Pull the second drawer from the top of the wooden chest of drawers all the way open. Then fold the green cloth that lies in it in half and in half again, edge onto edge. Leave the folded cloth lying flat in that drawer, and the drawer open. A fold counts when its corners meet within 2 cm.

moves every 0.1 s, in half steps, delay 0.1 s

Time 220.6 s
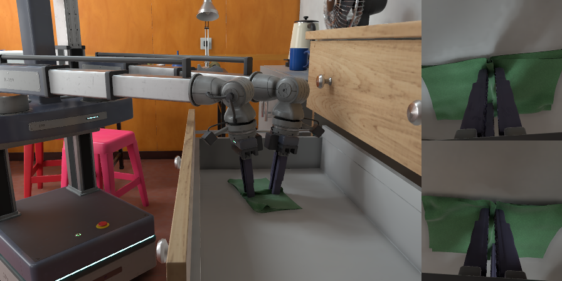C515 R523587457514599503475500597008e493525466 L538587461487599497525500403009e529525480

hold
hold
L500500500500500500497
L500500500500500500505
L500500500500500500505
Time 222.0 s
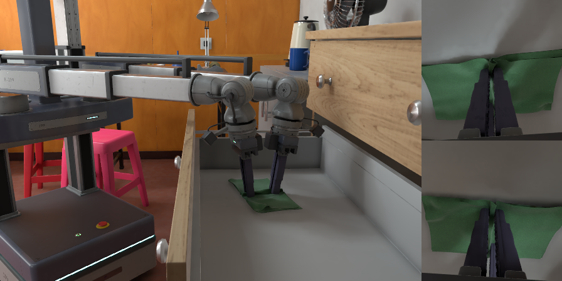C515 R523587457514599503475500597008e492525466 L538587461487599497525500403005e529525480

R500482500e501484502 L500482500e500484500
hold
L500494500500500500505
hold
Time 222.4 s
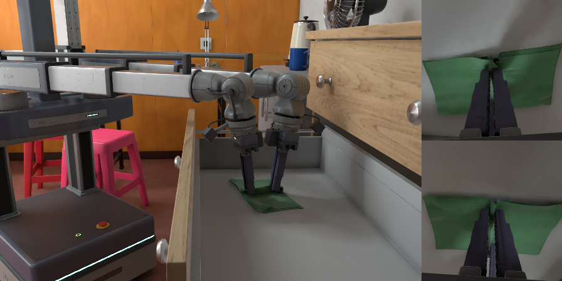C515 R523585456513599503475500597007e492523466 L538585461487599497525500403004e529523480

hold
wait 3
R500496500500496500500 L498496501500496500500
R501496497500488500500 L498496504500488500500
R501496495500478500500 L497496507499478498500
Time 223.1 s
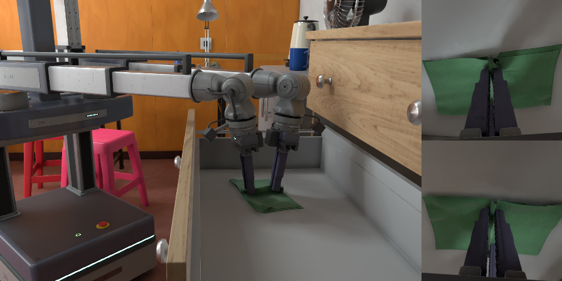C515 R523585456513599504474500597007e493523466 L538585460486599497525500403004e529523480

R500496493500470500500 L494496509499468498500
R502496492500464500500 L494496509500464500500
R504496491499460498500 L495496510500462500505
R504496491497460499500 L495496510500460500500
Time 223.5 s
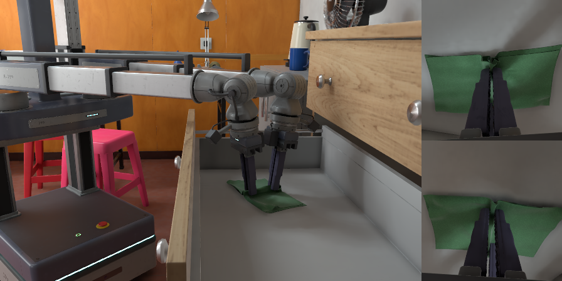C515 R524585455512599506456500590007e494523463 L538585462488599494544500410003e527523483

R505496492497462499500 L492496510497460499500
R506496494494468494500 L493496507492466495500
R504494495488476488500 L494494506487472489500
R502490496480488479500 L497490502480480482500
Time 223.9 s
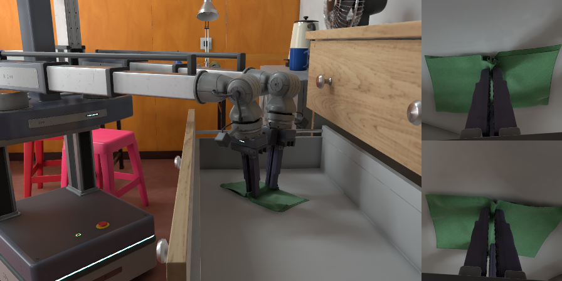C515 R525585453512599507434503575007e495523461 L536585464491599489566498425003e524523488

R505484497476498472500 L502484499474488476500
R510478494477504470500 L510478494470494474500
R516472488476506468500 L518472487470494474500
R525466480476508468500 L526468482470494474500
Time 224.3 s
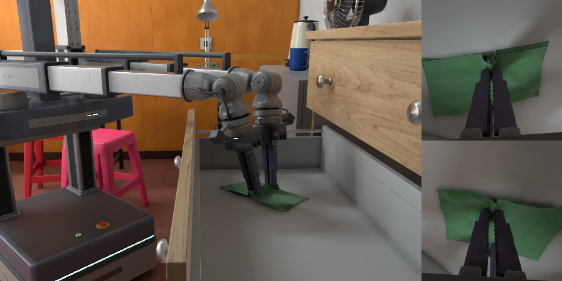C515 R526583452528596494433525570007e487523468 L537583463507596472572476435003e515523498

R533462477476506468500 L533462477470494474500
R543456471474506469500 L543456471469494472500
R550450467474506469500 L551450464469494472500
R558446460476506468500 L558446460470494474500
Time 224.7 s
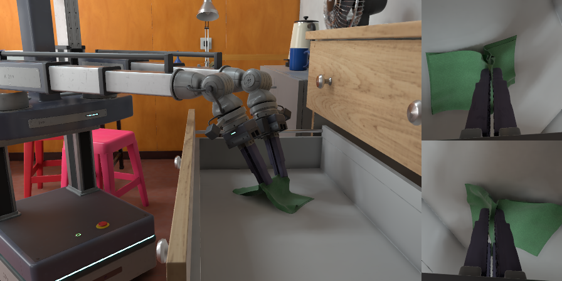C515 R532577448545587478443547567007e481523474 L542577459522587455568454444003e510523505

R564444456477506470500 L563444457471494476500
R567442452478506471497 L568442454471494476500
R561446458482504474500 L562444460475496478500
R527466486 L527466486486498488500
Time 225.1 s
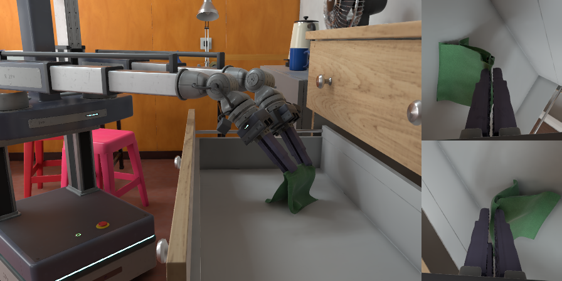C515 R546566438562568461459570558007e485523474 L556566449540568439559430460003e513523504

R486494520499502498500 L486494520497500499500
R452516548508500509500 L453518545510502508500
R439532558515498517500 L439532558517502516500
R435542558518496522500 L436544560521504520500
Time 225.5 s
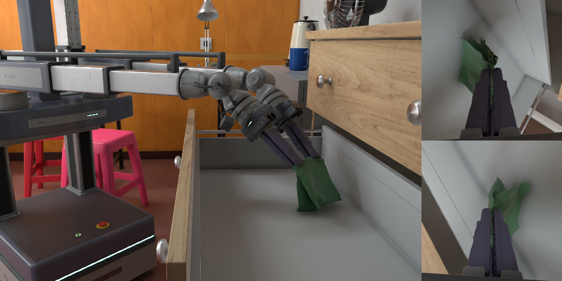C515 R546564440564565459463573557003e483523477 L557563451542565436557427463003e512523507

R441548557521494527500 L439548558526506524500
R449550547525494529500 L449550547529506524500
R462548537526494531500 L460548538530506526500
R472542527526494531500 L472542527530506526500
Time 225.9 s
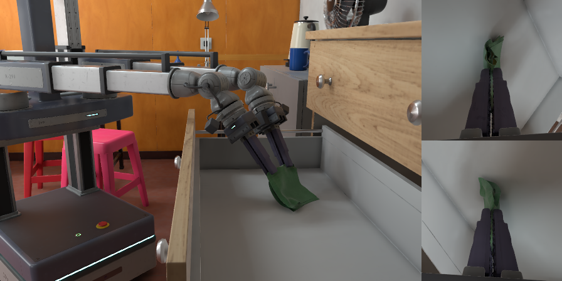C515 R535572451554578469451559564003e479523480 L546572462531578446565441452003e508523512

R479536520525492529500 L481536519528506527500
R484530512525492529500 L486530511528508527500
R489526509525494529500 L489524509528508527500
R493518504526494527500 L493518507525506525500
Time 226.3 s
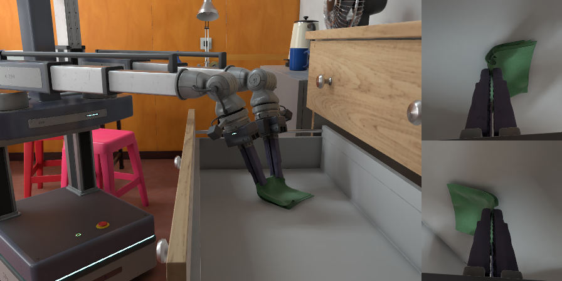C515 R530580456538592487438536570003e485523474 L541580467513592462571464439003e515523506

R497510502522494521500 L496510505521506522500
R497504502517496516500 L497504502515504517500
R498500501511498510500 L498500501509502511500
L498496501503502505500
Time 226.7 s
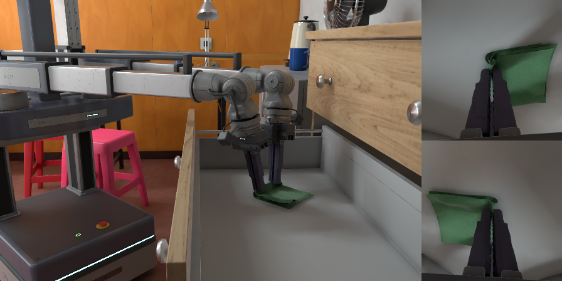C515 R529584457521598505431511571003e494523465 L540584468495598479572489432003e524523498

hold
R498496501 L498496501
hold
hold
hold
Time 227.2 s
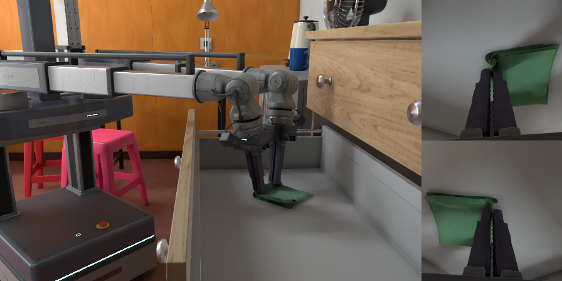C515 R529584457519598507430508571003e495523464 L539584468493598480572492431003e525523497

R498496501502500499500 L500496500498498497500
L500496500496496490500
R500492500503500493500 L500494500493496481500
R500488500505500485500 L500488500488494472500
R502482496510500478500 L502482499483492468500
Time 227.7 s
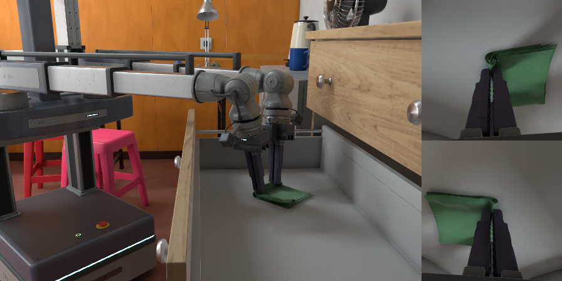C515 R529584457521597509430509571003e494523464 L540584468499597478572485432003e522523498

R505476497512500474500 L505476497482492467500
R511472495512500469500 L511470495482492467500
R513466494512500469500 L515466493482492467500
R516460492512500467500 L516460492482492467500
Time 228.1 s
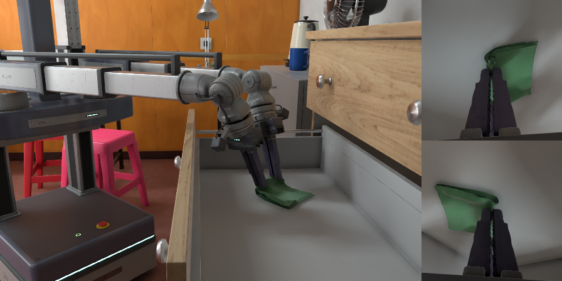C515 R530580456538591515433516572003e485523460 L541580467522592466570461440003e509523505

R516458492512500469500 L516458495483494468500
R499474505 L500474507
R481498523500500500500 L483496522500500500500
R467518534493500516500 L470518532509502515500
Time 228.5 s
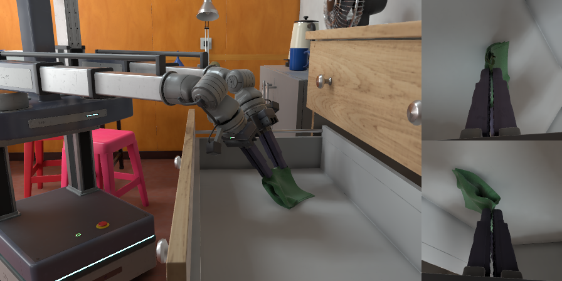C515 R533574456554581521436523574003e478523456 L543574467540581458562442448003e500523510

R464530536489500528500 L464530536516506526500
R468532529487500532500 L468532531517508532500
R476528522487500532500 L475530525519508535500
R483524515488500531500 L483524515519508535500
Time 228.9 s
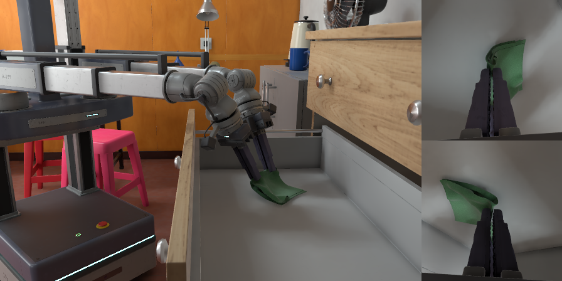C515 R527579462541590516433517572003e479523465 L537579473526590464568457441003e502523512

R488518512489500528500 L487518510518508533500
R493512507492500521500 L493512507516508530500
R495506503494500513500 L495506503514506527500
R497502502496500509500 L497502502510504520500
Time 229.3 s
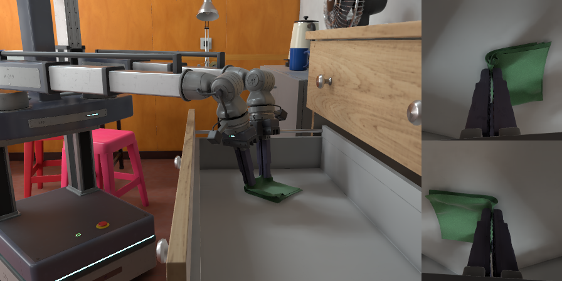C515 R524583465523597509431510571003e487522470 L535583476503597476572481433003e514522507

L498498501506502513500
hold
L498498501
hold
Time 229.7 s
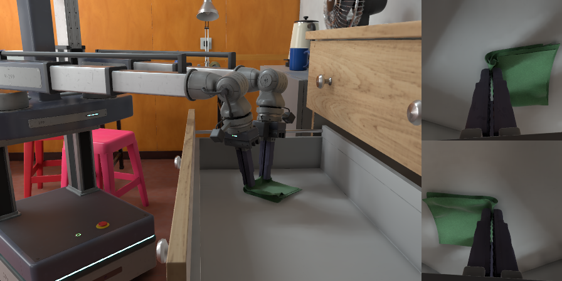C515 R524584465519598508430508571003e489522471 L534584476492598481572492431003e520522504

hold
L500498500
R498498501500500500517 L500498500500500500517
hold
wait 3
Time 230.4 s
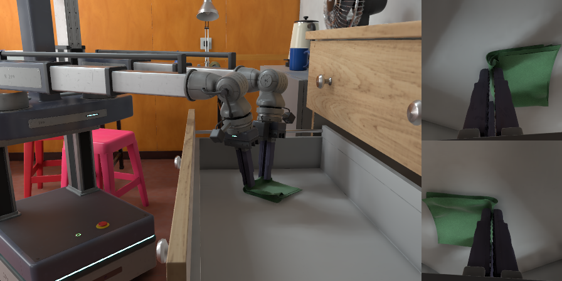C515 R524584465519598508430508571006e489523471 L534584476492598481572492431010e520523504

hold
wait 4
R497496502 L497496502
R494496506503500501500 L493496507502502503500
R488498512505498504500 L488498512505502504500
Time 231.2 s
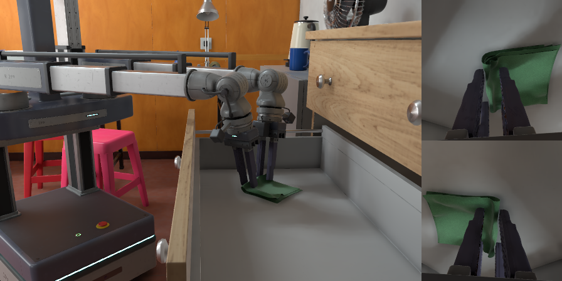C515 R524584465519598508430508571020e489523471 L534584476492598481572492431020e520523504

R483498515507498507500 L483498515507502507500
R482498516507498507500 L482498516507502507500
R485496514506498506500 L485496514506502506500
R491496508505498504500 L491496508505502504500
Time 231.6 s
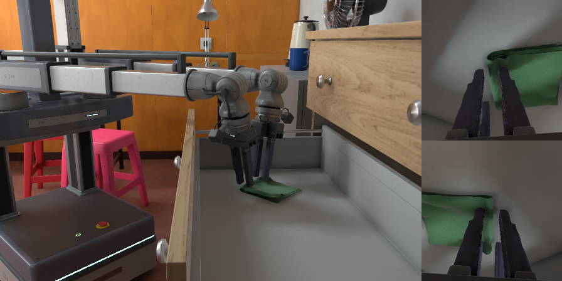C515 R521584467515598512429503571020e489523471 L532584478488598484571497430020e520523504

L495496503
R498498501 L498498501
hold
hold
hold
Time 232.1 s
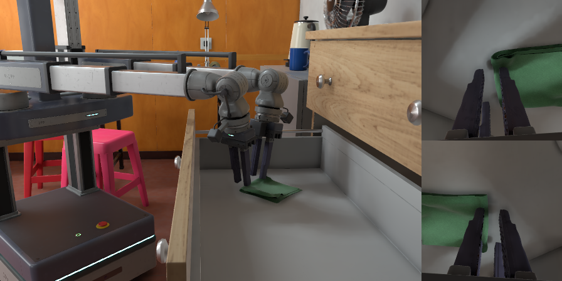C515 R520584469513598514429499570020e489522471 L530584480486598487571501429020e520522504

R498502501 L498502501
R498504501 L498504501
hold
R500498500 L500498500
hold
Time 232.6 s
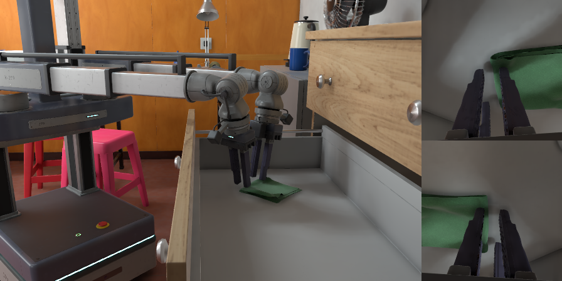C515 R520585469513598514429499570020e489523471 L530585480486598487571501429020e520523504

hold
R497498502 L497498502
R493498504501500502500 L494498506501500502500
R493496507502500503500 L493496507502500503500
R493496507504500502500 L493496507502500503500
R493496507504500502500 L493496507504500502500
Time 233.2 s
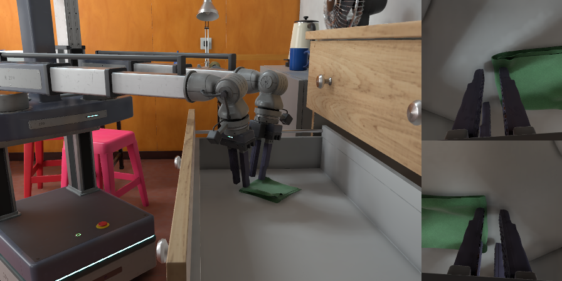C515 R519585469512598515429498570020e489523471 L530585481485598488571502429020e520523504

R493498504 L494498506
R495498503501498502500 L495496503501502502500
hold
R500496500500500500500 L500496500500500500500
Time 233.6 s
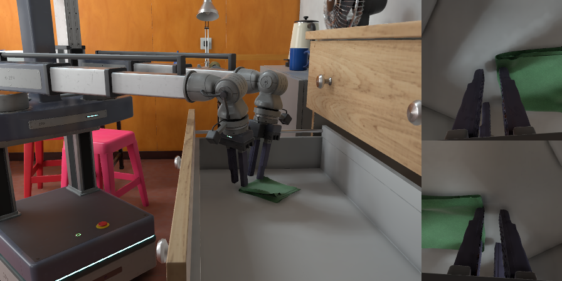C515 R518585471510598517428496570020e489524471 L529585482483598490570505429020e520524504

R500496500
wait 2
R498494501 L498494501
R498484501e501486502 L498484501e500486500
R498468501e501470502 L498468501e500470500
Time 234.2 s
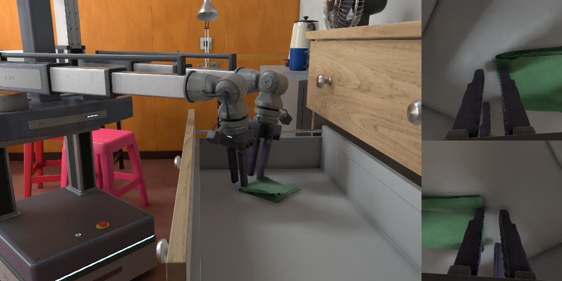C515 R518585471510598517428496570020e489523471 L529585482483598490570505429020e520523504

R500450500e501458497 L498450501e503458501
R500440500e500452496 L498440501e503452501
R498438501e498452497 L500438500e505452501
R498442501e499454498 L499442498e502454499
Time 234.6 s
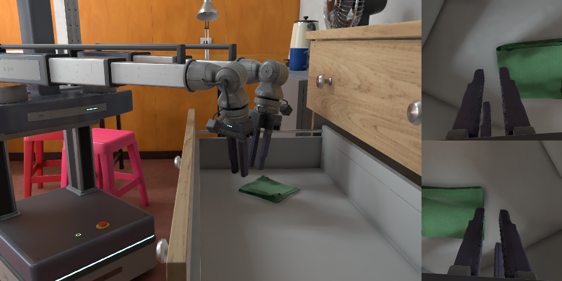C515 R518577471511598517428495570020e489516471 L529577482483598489570505429020e520516504

R498452501e502454503 L498450501e496454498
R500470500e504472502 L498470501e496472498
hold
hold
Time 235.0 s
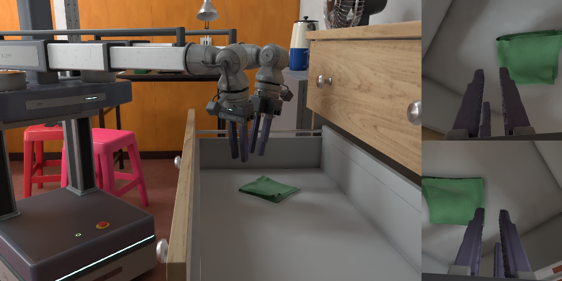C515 R518569471510598517428496570020e489507471 L529569482483598490570505429020e520507504

hold
hold
R505494490502500496500 L500496500
R515490479506500491500 L502496499501500497500
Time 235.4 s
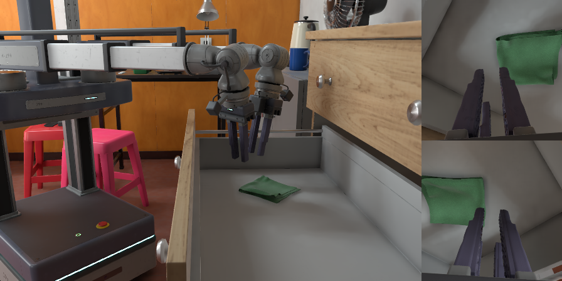C515 R518569471511598517428496570020e489507471 L529569482483598490570505429020e520507504

R528486464511500484500 L502498496500500496500
R536482459515502479500 L502498496499500494500
R537480454517502478500 L502500496499498494500
R535478458515502479500 L502498496499498494500
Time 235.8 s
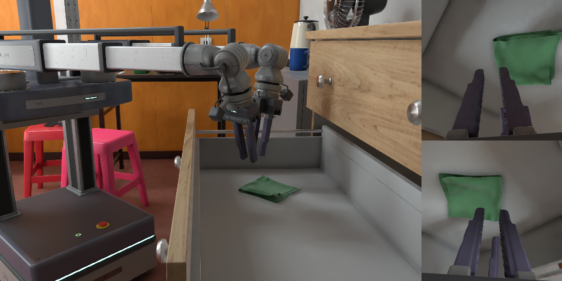C515 R524567463522594525429498570020e489507462 L530569481486598489570502429020e519507504

R527480467511502484500 L503498498
R516486481508500490500 L502498499501500497500
R508490490504500495500
hold
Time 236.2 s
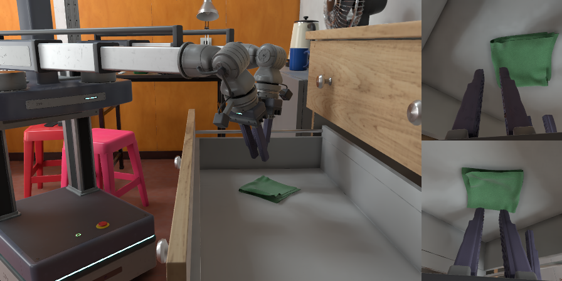C515 R529564457531590532429500570020e489507451 L530569480489599489571500430020e518507504

hold
hold
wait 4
R498502501 L498502501
R498514501e500518500 L498514501e500518500
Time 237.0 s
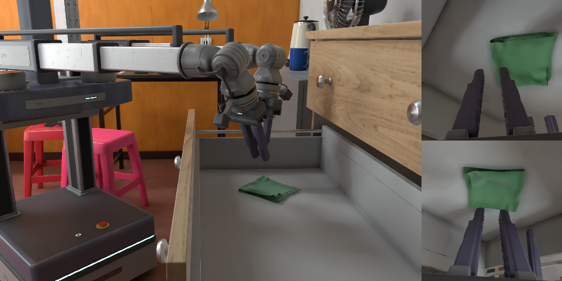C515 R529564457531590532429500570020e489507450 L530569480489599489571500430020e518507503

R498532501e500534500 L498532501e500534500
R500546500e501544502 L500546500e499544498
R500554500e505548504 L500554500e499548498
R498552501e504548502 L498554501e499548498
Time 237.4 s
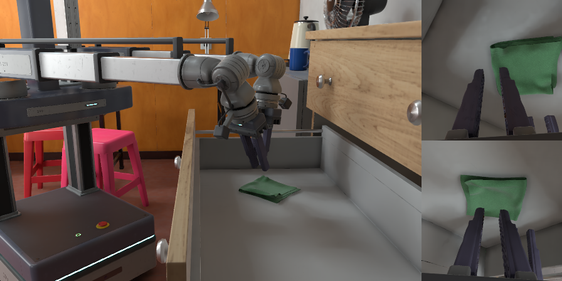C515 R529571457531590531429500570020e489513451 L530577480489599489571500430020e518513503

R498546501e498546501 L498548501e498546501
R498532501e496538498 L498534501e501538502
hold
hold
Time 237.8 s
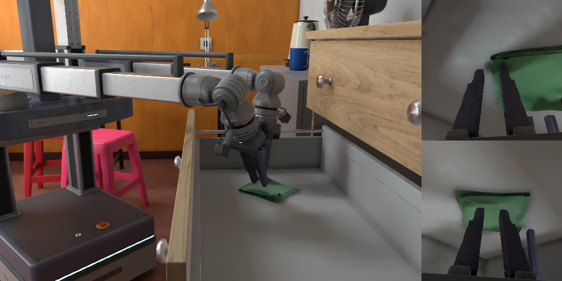C515 R529580457531590532429500570020e489523451 L530585480489599489571500430020e518523503

hold
hold
L497498502
L495498503501500502500
L493498504502500503500
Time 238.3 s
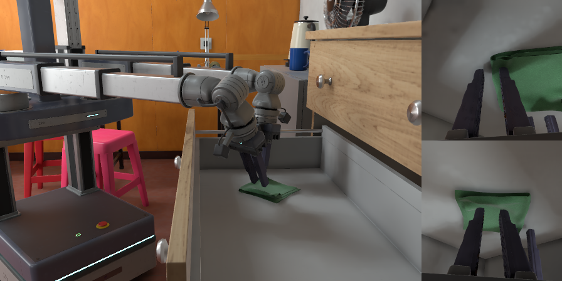C515 R529579457531590532429500570020e489523451 L530585480489599489571500430020e518523504

L494498506
L493498507502502503500
L494498506
L495498503
